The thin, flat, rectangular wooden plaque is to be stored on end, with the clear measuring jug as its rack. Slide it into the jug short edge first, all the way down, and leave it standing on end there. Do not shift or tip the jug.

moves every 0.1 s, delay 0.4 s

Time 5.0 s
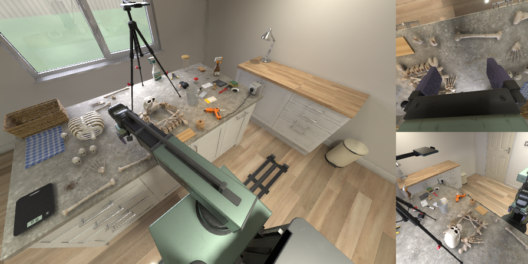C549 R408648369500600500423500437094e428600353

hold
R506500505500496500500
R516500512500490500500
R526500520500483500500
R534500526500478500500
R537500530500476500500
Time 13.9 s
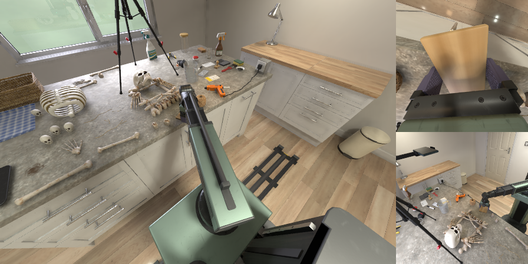C549 R484648412500600500457500410089e491600388

hold
R500500500501500501500
R502500499502500505500
R505499497504500509500
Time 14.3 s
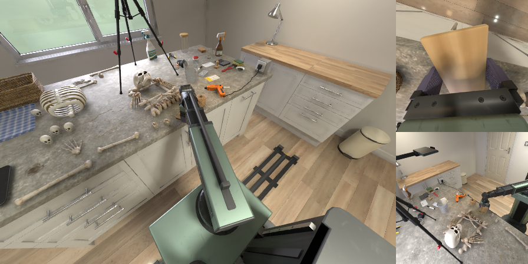C549 R484648412500600500457500410089e491600388

R507498496507500513500
R508495496508501516500
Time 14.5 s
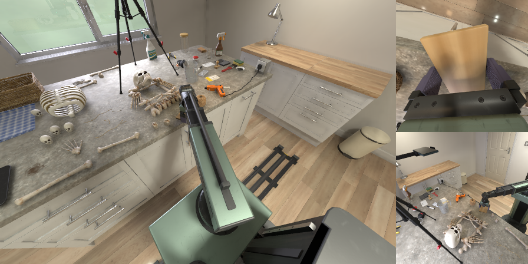C549 R484648412500600500457500410094e491600388

R509492496508503518500
R508490496507506518500
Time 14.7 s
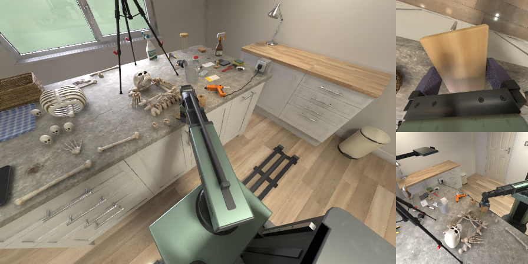C549 R485648412497600501457500410094e492600387

R507490496504511518500
R507489497500516518500
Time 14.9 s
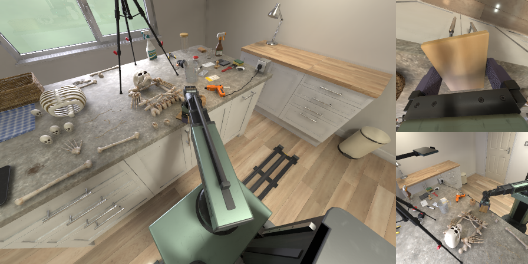C549 R486648411487599506457500410094e498600384

R507487497498518518500
R507485496497518519500
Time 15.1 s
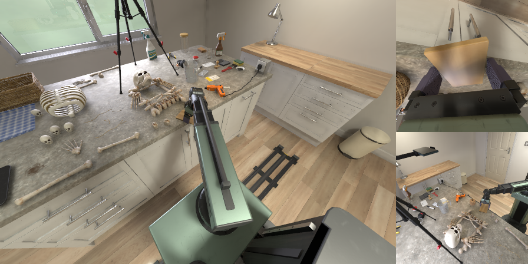C549 R488646411474596512455499411094e504600380

R507483497496517520500
R507483497496516521460
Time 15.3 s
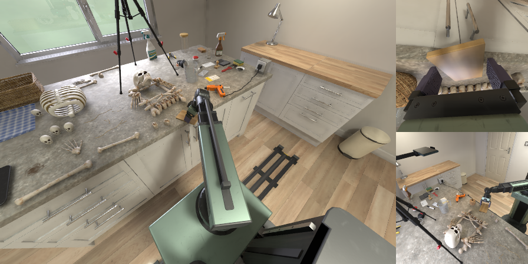C549 R489644410462591518448496414094e510600376

R507481497495515521460
R507479496493514521460
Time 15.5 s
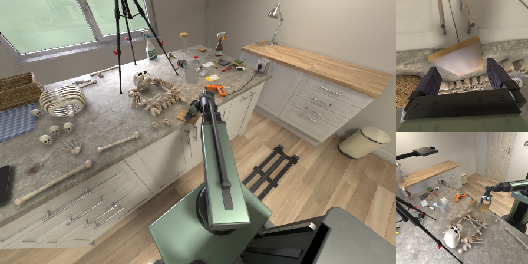C549 R491641409453585522438486422094e515600373

R507478496492513522460
R507477497492513522471
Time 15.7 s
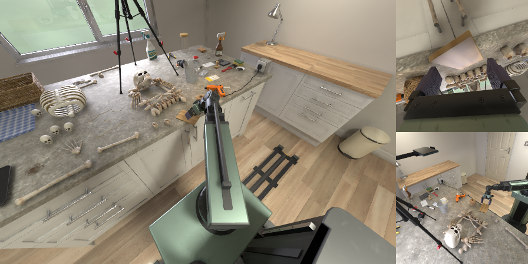C549 R493638408444578527432474432094e520600370

R507476497492512523500
R507475496491510523500
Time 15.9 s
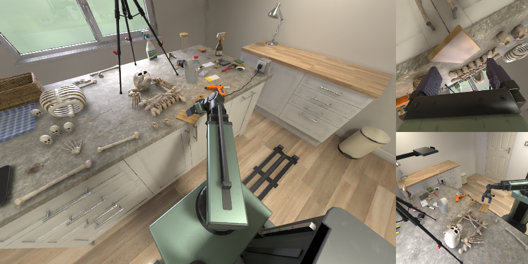C549 R494634408435570531429461441086e524600367

R507475496490508523500
R507474496490507523500
